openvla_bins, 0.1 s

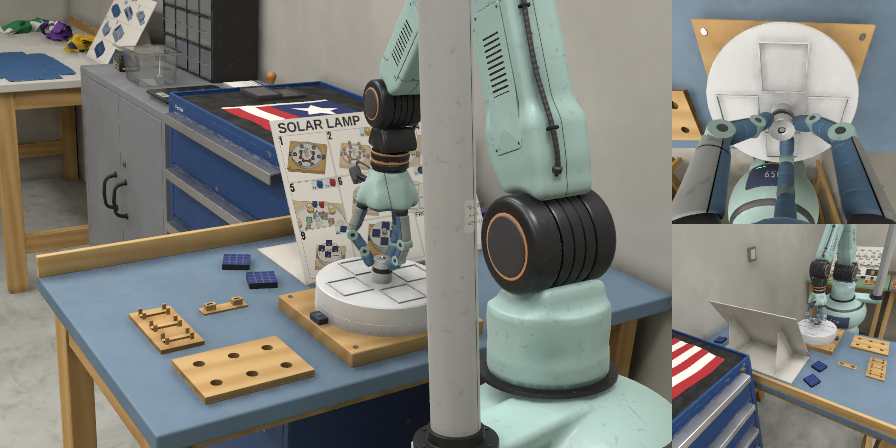R 76 54 1463, -4 94 33, 100 2 6, 23, tips 0 -22 146, 14 11 146, -14 12 146. Base. Camera 655, 4 -94 -34

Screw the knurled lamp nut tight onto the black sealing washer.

128 128 128 128 128 128 15 128 128 128 128 128 128 128 128 128 128 128 128
